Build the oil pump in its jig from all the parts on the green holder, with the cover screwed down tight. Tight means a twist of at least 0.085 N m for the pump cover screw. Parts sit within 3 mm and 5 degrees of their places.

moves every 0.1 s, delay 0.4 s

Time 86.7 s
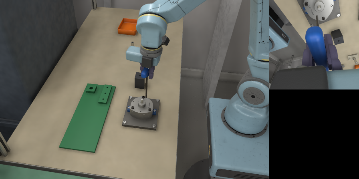C543 R512635409499600499407499537017e582540414

hold
hold
hold
R500500499
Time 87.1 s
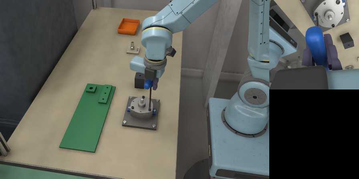C543 R515640402500600500410500543017e581540412

R500501498
hold
R499502500
R500504500
R500505500
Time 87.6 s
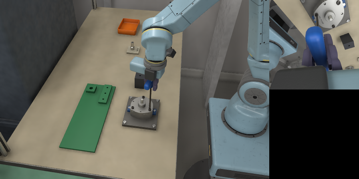C543 R515640402499600499410500543017e580540412

hold
hold
R499501500500508500500
R499501500500515500500
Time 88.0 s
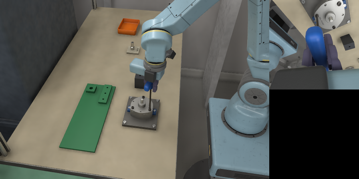C543 R515642401500600499410500543017e580541413

R499501499500517500500
R499501499500517500500
R499501499500518500500
R498501499500518500500
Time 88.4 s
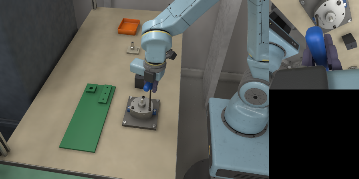C543 R515642401500600499413500550017e579541413

R500500500500493500500
hold
hold
hold
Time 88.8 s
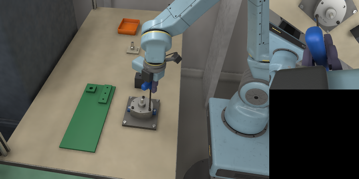C543 R514642401499600499428500570017e579541412

hold
R500500500500496500500
R500498501500493500500
R498492501500495500500
R494486501500498500500
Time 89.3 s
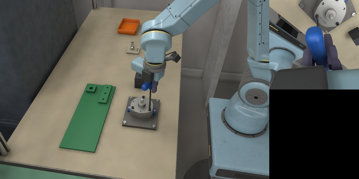C543 R514642401500600499422500563017e579541412

R483484503500498500500
R473486506500497500500
R468497507500496500500
R472507506500497500500
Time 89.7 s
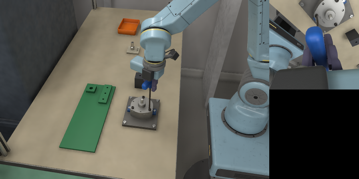C543 R514640401500600499418500557017e580541412

R482512504500498500500
R492512501
R498507500
hold
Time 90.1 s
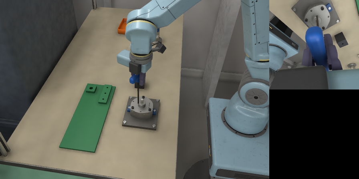C543 R503636403500600499416500553017e574542415

R501500500
hold
hold
hold
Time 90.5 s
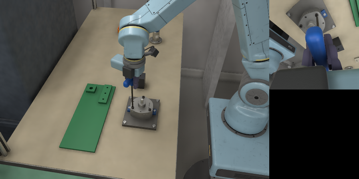C543 R499640404500600499415500552017e567545417

R500500499
R500501499
R500502499
R500502499
R500503500
R500504500
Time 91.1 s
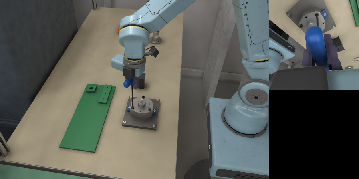C543 R499640404500600499415500553017e568545417

R500503500
hold
R500501500
hold
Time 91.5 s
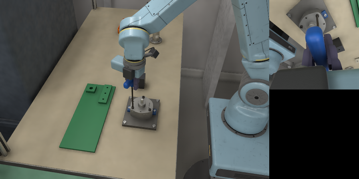C543 R499641403500600499415500553017e567545417

R500501500500501500500
R499501500500507500500
R499501499500514500500
R499501499500517500500
R499501499500518500500
R498501499500518500500
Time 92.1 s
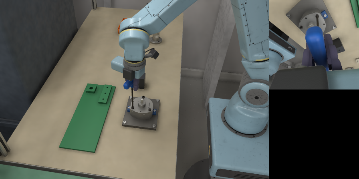C543 R499642403500600499415500553017e567545417

R498501499500518500500
R498501499500518500500
R498501499500517500500
R499501500500513500500
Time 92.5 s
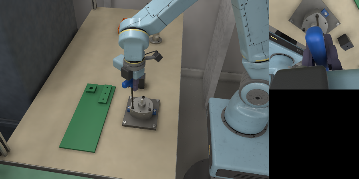C543 R499642403499600499429500571017e566545416

R499501500500509500500
R499501500500508500500
R500500500500498500500
hold
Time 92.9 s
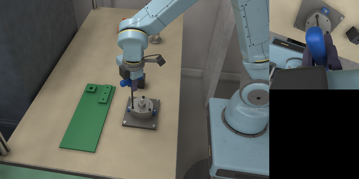C543 R498642403500600500449500586017e566545415

hold
hold
hold
R500500500500496500500
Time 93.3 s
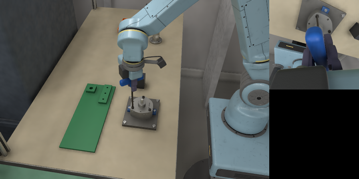C543 R498642403499600500455500589017e566545414

R500498501500493500500
R501492504500493500500
R502485509500493500500
R505484523500485500500
R507487537500476500500
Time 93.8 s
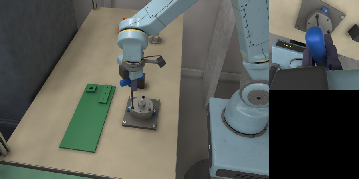C543 R498642403499600500451500587017e566545415

R510491548500471500500
R511495553500468500500
R511499554500467500500
R511502554500467500500
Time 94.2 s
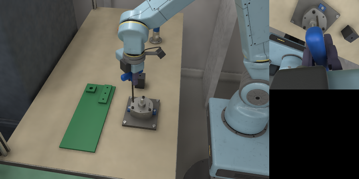C543 R499637408500600499438500579017e570544416

R510506548500470500500
R508509541500474500500
R505510527500482500500
R503510514500490500500
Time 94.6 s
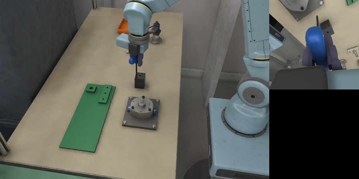C543 R503634430500600499410500543017e575543422

R501506505
R500502502
hold
hold
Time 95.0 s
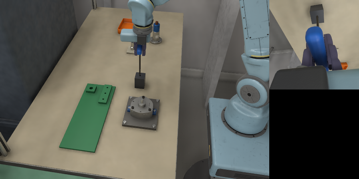C543 R507638448500600499400500507017e575545430

R500501500
R500502499
R500502499
R500502500
R500504500
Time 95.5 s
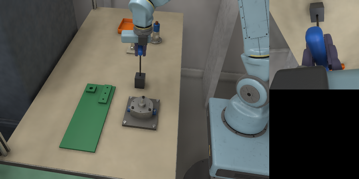C543 R507640449500600499400500503017e574545431

R500506500
R500504500
hold
hold
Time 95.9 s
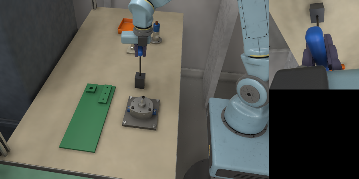C543 R507640449500600499400500503017e574545432

R500507500
R500514500
R500518500
R500519500
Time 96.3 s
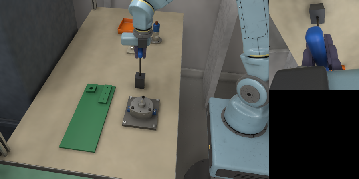C543 R507642449500600499400500503017e573546432

R500517500
R500513500
R500506500
hold
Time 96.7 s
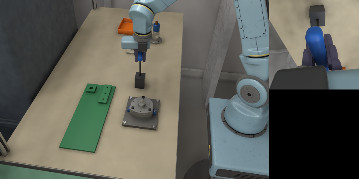C543 R507647449500600499400500503017e571547434

R500500500
hold
R500500500500500500515
R500500500500500500513
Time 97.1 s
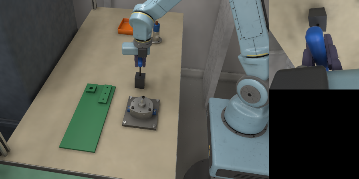C543 R507653449500600499400500503017e568549436

hold
hold
hold
R502499500
R504496499
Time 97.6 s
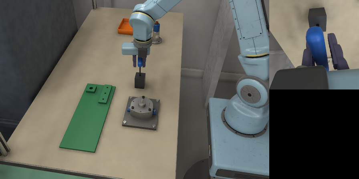C543 R507653449500600499400500503029e568549436

R503487499
R501477500500500500505
R500465500
R500455500499500500515
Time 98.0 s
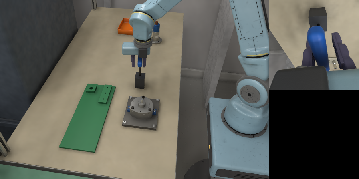C543 R507652449500600499400500503030e569549436

R500451500
R500453500500499500508
R500464500
R500476500
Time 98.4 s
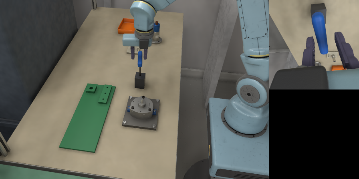C543 R508641449500600499400500503037e574546432

R499489500
hold
R500501500
hold
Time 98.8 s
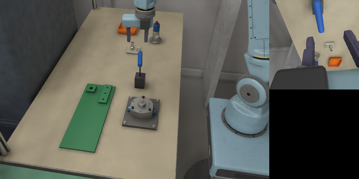C543 R508622449500600499400500503050e581542425

hold
hold
hold
hold
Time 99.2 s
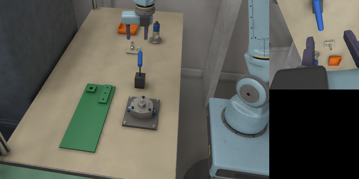C543 R508621449500600499400500503050e581542425

hold
hold
hold
hold
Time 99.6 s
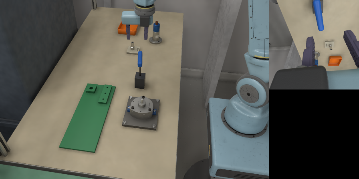C543 R508621449500600499400500503050e581542425

hold
hold
hold
hold
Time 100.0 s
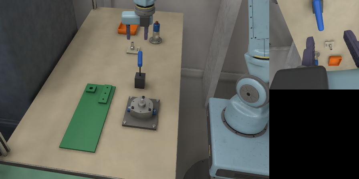C543 R508621449500600499400500503050e581542425

done
